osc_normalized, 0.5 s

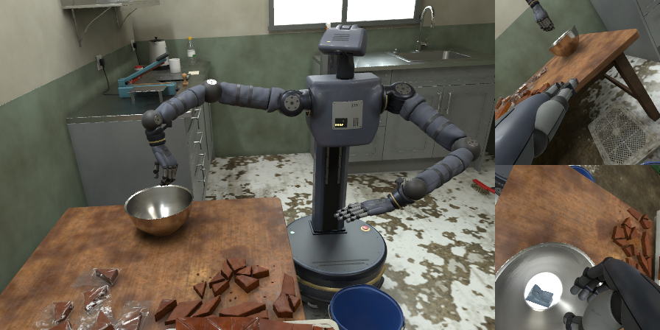R 318 -738 816, -6 -44 -89, 38 82 -43, 26, tips 15 26 124, 21 67 126, 4 67 125, -12 67 122, -28 70 109. L 458 -14 654, -3 -27 -96, 13 95 -28, 30, tips 56 -104 74, 27 -143 97, 4 -154 102, -18 -145 98, -40 -123 85. Camera 1585 -420 1433, -91 0 -42, 2 100 -5

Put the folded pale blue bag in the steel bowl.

[-0.002, 0.118, 0.075, 0.000, 0.000, 0.000, -0.27, 0.000, -0.130, 0.000, 0.000, 0.131, -0.006, 0.002, 0.105, -0.002, 0.000, 0.120, 0.000, -0.001, 0.125, 0.000, 0.000, 0.000, 0.000, 0.000, 0.000, 0.000, 0.39, 0.000, 0.000, 0.000, 0.000, 0.000, 0.000, 0.000, 0.000, 0.000, 0.000, 0.000, 0.000, 0.000, 0.000, 0.000]
